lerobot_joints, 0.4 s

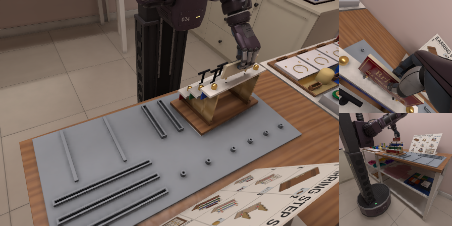R joints 123 37 -110 118 78 -68 78, 485 -63 1026, -3 1 -100, 99 10 -3, 4, tips 11 31 104, 17 48 105, 3 48 104, -10 48 102, -23 60 92. Torso joints 598. Base. Camera 865 -581 1399, -57 40 -72, 51 86 8
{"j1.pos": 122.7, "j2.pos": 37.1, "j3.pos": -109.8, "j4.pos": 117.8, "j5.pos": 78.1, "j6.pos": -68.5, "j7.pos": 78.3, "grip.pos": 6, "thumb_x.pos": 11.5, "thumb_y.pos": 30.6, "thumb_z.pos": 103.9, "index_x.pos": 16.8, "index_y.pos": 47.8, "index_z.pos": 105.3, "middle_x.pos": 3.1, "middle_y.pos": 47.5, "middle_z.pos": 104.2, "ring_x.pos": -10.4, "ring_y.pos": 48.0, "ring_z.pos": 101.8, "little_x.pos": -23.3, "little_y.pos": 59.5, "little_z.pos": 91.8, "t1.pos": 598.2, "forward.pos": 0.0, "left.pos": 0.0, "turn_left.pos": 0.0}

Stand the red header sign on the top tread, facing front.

{"j1.pos": 122.1, "j2.pos": 38.5, "j3.pos": -110.1, "j4.pos": 121.0, "j5.pos": 73.1, "j6.pos": -67.1, "j7.pos": 80.5, "grip.pos": 0, "thumb_x.pos": 11.3, "thumb_y.pos": 37.2, "thumb_z.pos": 101.9, "index_x.pos": 17.1, "index_y.pos": 44.6, "index_z.pos": 104.3, "middle_x.pos": 3.3, "middle_y.pos": 45.2, "middle_z.pos": 103.8, "ring_x.pos": -10.4, "ring_y.pos": 48.3, "ring_z.pos": 102.5, "little_x.pos": -23.2, "little_y.pos": 59.5, "little_z.pos": 91.8, "t1.pos": 598.2, "forward.pos": -0.2, "left.pos": -0.1, "turn_left.pos": 0.0}
